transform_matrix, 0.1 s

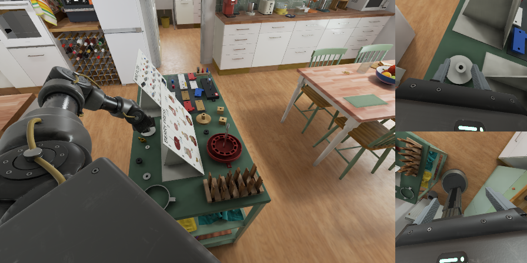R 322 -216 494, 0 0 -100, 0 -100 0, 110. L 470 706 64, 38 58 -72, 83 -55 0, 50. Base. Head 38 46. Camera 114 50 734, 54 43 -73, 62 -78 0
right matrix: 1.000 -0.002 0.000 0.322 -0.002 -1.000 0.002 -0.216 0.000 -0.002 -1.000 0.494; gripper: 0.110
left matrix: 0.396 0.834 0.385 0.470 0.597 -0.552 0.582 0.706 0.698 0.000 -0.717 0.064; gripper: 0.050
base: 0.000 0.000 0.000
head: 0.670 0.811

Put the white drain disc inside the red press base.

right matrix: 1.000 -0.002 0.000 0.321 -0.002 -1.000 0.002 -0.216 0.000 -0.002 -1.000 0.494
left matrix: 0.396 0.834 0.385 0.466 0.598 -0.552 0.582 0.698 0.697 0.000 -0.717 0.063
